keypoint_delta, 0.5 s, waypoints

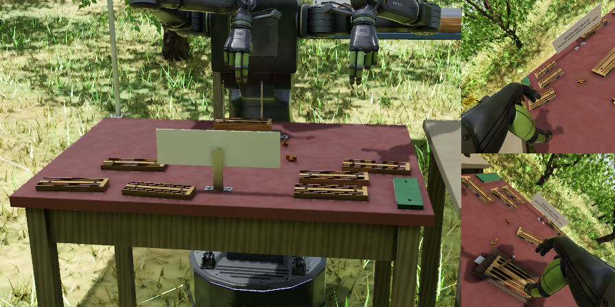R 29 427 1946, -2 100 0, -14 0 -99, 69, tips 15 5 124, 24 89 126, 7 89 125, -10 40 66, -21 39 60. L 333 403 1805, -3 100 1, 16 -1 99, 69, tips 15 -4 125, 24 -89 125, 6 -89 125, -10 -40 66, -21 -39 59. Base. Camera 616, -1 32 95, 100 2 0

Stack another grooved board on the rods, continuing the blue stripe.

R381531363503500504502500495t500500500i500500500m500500500r500500500l500500500 L499500500501500504500500495t500500500i500500500m500499500r500500500l500500500 B500500500
